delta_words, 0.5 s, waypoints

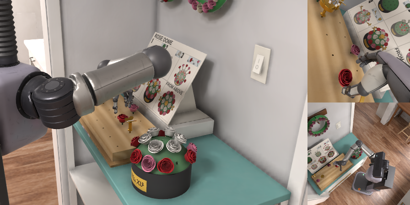R -105 549 1245, 0 100 0, 55 0 84, 62, tips 13 2 104, 20 76 105, 5 77 105, -8 34 55. Base. Camera 1503, 1 39 92, 100 -3 0

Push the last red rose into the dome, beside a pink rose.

R right 1 down 2 near 1 tipaway 0 open 1t500499500i500500500m500500500r500500500 B500500500
